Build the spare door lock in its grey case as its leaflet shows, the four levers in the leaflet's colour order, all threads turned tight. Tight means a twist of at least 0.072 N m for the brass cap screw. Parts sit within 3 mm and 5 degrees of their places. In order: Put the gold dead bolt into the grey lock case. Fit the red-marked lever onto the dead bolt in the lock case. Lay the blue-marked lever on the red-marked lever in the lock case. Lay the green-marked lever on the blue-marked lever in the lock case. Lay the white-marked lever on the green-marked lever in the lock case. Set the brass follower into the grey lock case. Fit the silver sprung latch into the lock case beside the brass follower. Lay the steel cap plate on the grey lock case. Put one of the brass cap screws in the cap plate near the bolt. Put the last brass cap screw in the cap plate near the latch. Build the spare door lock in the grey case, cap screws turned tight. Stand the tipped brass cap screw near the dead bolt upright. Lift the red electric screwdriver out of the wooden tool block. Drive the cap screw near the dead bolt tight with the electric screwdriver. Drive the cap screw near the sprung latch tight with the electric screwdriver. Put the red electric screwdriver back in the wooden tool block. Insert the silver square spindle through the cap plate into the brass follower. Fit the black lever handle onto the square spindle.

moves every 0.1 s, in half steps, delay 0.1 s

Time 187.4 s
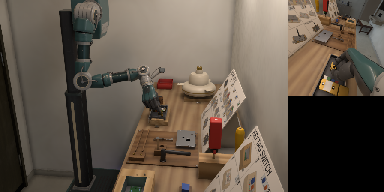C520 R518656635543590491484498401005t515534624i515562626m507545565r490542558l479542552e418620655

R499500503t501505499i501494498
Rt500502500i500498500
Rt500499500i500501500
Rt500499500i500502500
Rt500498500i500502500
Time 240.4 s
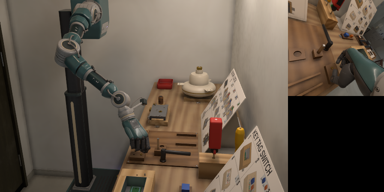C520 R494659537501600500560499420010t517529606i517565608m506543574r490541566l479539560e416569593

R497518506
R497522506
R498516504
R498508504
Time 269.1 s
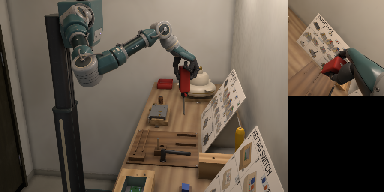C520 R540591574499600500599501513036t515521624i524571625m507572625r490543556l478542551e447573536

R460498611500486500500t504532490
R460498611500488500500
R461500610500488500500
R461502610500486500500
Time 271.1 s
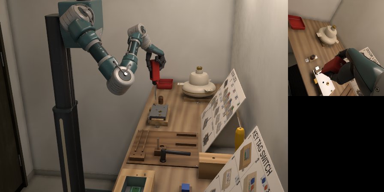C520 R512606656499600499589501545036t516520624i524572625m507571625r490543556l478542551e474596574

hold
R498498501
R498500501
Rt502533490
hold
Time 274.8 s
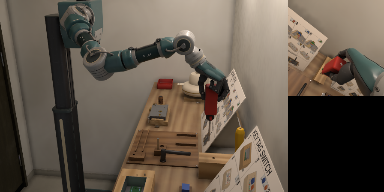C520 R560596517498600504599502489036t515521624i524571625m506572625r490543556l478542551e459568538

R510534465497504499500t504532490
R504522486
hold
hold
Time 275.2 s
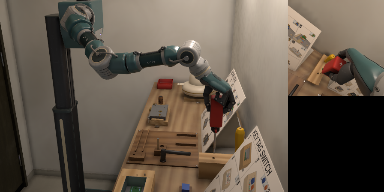C520 R562602509499600503599502487036t516520624i524571625m506571625r490543556l478542551e463567541

hold
hold
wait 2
R497494506
hold
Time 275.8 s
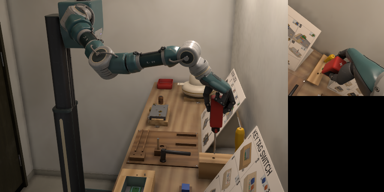C520 R562602510499600502599502487036t516520624i524571625m506571625r490543556l478542551e463567541

hold
hold
R497510499504500500500
R499522498507500500500
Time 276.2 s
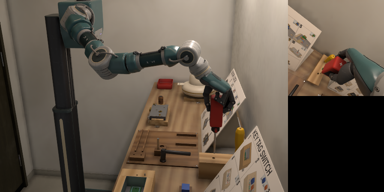C520 R562602510499600503599502487036t516520624i524571625m506571625r490543556l478542551e463568541

R500526500
R499518503
R496514505
R496514505
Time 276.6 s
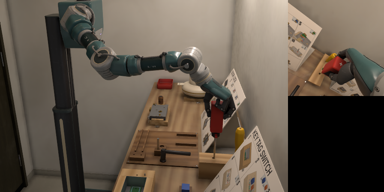C520 R563608509498600506599502487036t516520624i524571625m506571625r490543556l478542551e465568542

R496520505
R497528502
R498536504
R498538504
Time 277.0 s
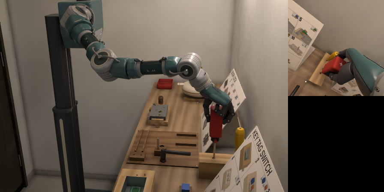C520 R563613509499600506599502487036t516520624i524571625m506571625r490543556l478542551e464570543

R496536505
R495528503500500500500
R498522504
R498514504
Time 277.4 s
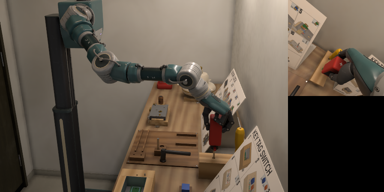C520 R563621509498600506599502487036t516520624i524571625m506571625r490543556l478542551e465573544

R496508505t502533489m500484494
R495502503
hold
R498496504
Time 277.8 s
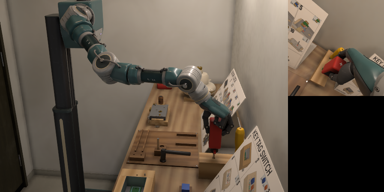C520 R563623509498600506599502487036t516520624i524571625m507571625r490543556l478542551e465574545

hold
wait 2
R497498502t501517496i499492498m499492497
Rt501500500i500499500m500499500
Rt500499500i500501500m500501500
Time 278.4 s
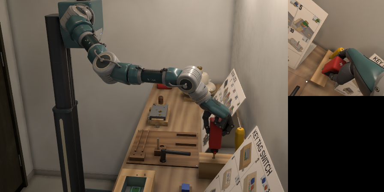C520 R563623509498600506599502487037t515520624i524572625m507572625r490543556l478542551e466574545

Rt500499500i500502500m500502500
R496498505t500499500i500503500m500502500
Rt500498500i500503500m500503500
Rt500492500i500508500m500508500r500498504l500499503
Rt500491500i500510500m500510500r500499503
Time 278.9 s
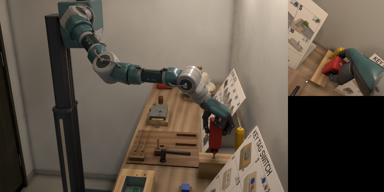C520 R563623509498600506599502487042t516517625i524575625m507575625r490543556l478542551e466574545

Ri500508500r500498507l501498506
Rt500497500r500500504l500499503
Rr500500504l500500503
Rm499500500r500500502l500500502
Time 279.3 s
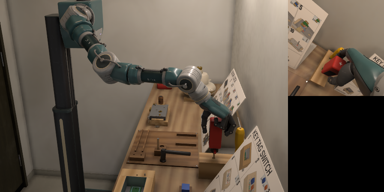C520 R563623509498600506599502487060t515509625i524584625m507584625r490541562l478540556e466574545

Rr500500502
hold
R498486504r500500502l501500501
R498466504r500499501
R497446502r500499501
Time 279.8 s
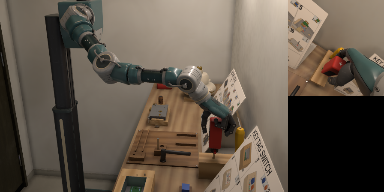C520 R563623509498600506599503487061t515509625i524584625m506584625r490541565l478540558e466573545

R496436505r500499501l500499501
R496432505e502472487
R498434504e505470488
R498450504
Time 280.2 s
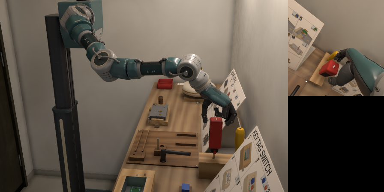C520 R563611509498600506599502487061t515509625i524584625m506584625r490540566l479539559e464570543

hold
hold
R497498502
hold
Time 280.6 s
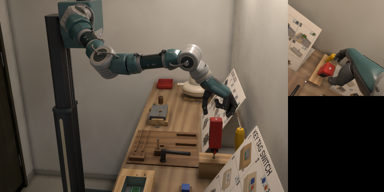C520 R563605509498600506599503487061t515509625i524584625m506584625r490540566l478539560e465567542

hold
R498498504
Ri499501500m500499500
Rt500495501i498507501m499489497
Rt500488500i495514500m499468479
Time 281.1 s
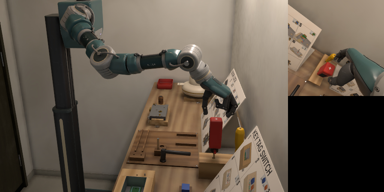C520 R563605509498600506599502487061t515509625i523585626m506584625r490540566l478539560e465567542

Rt499482499i494515499m500462461
Rt500484498i494514498m501473456
Ri496509498m501489470
Rm501499488
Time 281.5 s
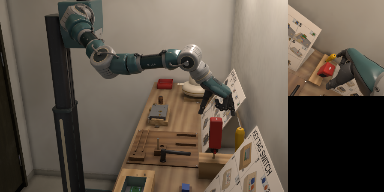C520 R563605509498600506599502487069t515490624i517603625m506544583r490540566l478539560e465567542

Rm500500495
Rm500500498
R494488513499500498500t500505501i500495502
R488470528497496495500t500510501i500489502
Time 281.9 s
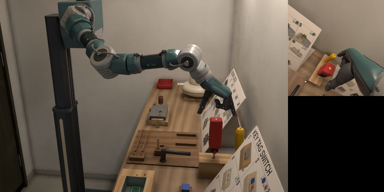C520 R563605509498600506599502487072t515488623i516606624m506544575r490540566l478539560e465567542

R478458550491492489500t500511501i500489501
R468456576487488485500t500511499i500488499
R462466598485486481500t500510494i500489491
R459480609486484480500t500512487i500487485
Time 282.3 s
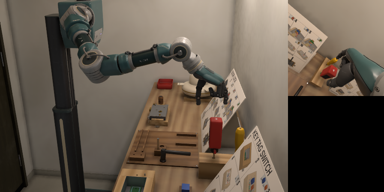C520 R559598520506600499600494493051t516502624i516591625m506544575r490540566l478539560e455570538

R458500612490482483500t500512484i500489484
R460518611494482485500t501510487i501490490
R460528608496484484500t501512493i501490496
R459532606496484484500t501510497i501490499
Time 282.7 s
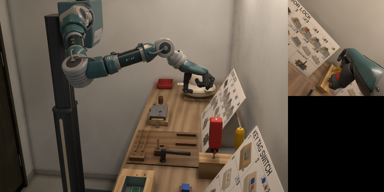C520 R551598542519598493598481505028t516516608i516576608m506544575r490540566l478539560e440573534

R458530607494484485500t501511500i501495500
R458530607494484485500t501508500i501495500
R458532607495484487500t499498500i500498499
R459532606495484487500t500500498i501492497m500500498r500500498l501501498
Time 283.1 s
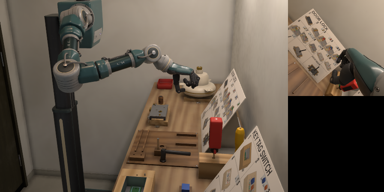C520 R544605563530595491594471517012t517528607i518567608m506544574r490540566l478539560e430578535

R459534606495484487500t500498500i500498500m500500499r499500500l501500500
R461534605496484489500t501502500m500500501r500500501
R460536604494484494500t500501500i500500501m500500501r500500501l500500501
R462536603497484502500t500507497i501493497m500500499r500500498l500500499
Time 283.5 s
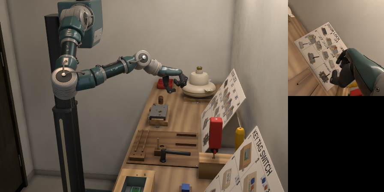C520 R536612584539592491589465528012t517527606i518565607m506543574r490540566l479539559e424587541

R464538602496486509500t500502500i500500501m500501500r500500499l500501500
R465538601498486513500t500503500i500498500m500500499
R465540601498486513500t500498502i499504502m500500501r500500501l500500501
R464540602498484513500t500499501
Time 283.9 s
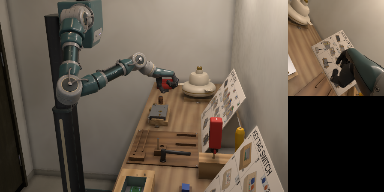C520 R529620604534594493588471538007t517531606i518562607m506544573r490540565l479540559e426596549

R464540602495486512500
R464538602495486512500
R465540601498486513500
R465542601498484513500
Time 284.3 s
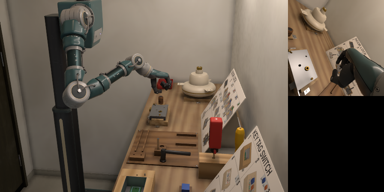C520 R522628624527596493586479547009t517529606i518564608m506543574r490540566l479539560e430605559

R466548598495486512500
R466552598491490512500
R469554594489492513500e519532570
R472554588488494511500e518526568
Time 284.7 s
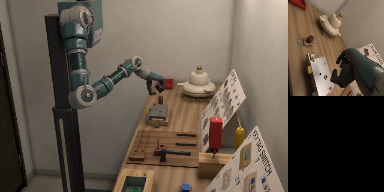C520 R515639644519598491583489555009t517529606i518564608m506543574r490540566l479539560e433613572

R476552574487496510500
R477544560489498509500
R483528539492498507500
R492512518
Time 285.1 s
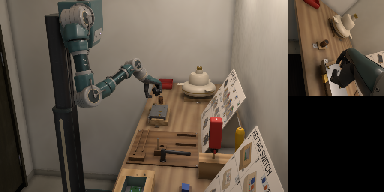C520 R510648657513598483581499558009t517529606i518564608m506543574r490540566l479539560e436618585

hold
hold
hold
hold
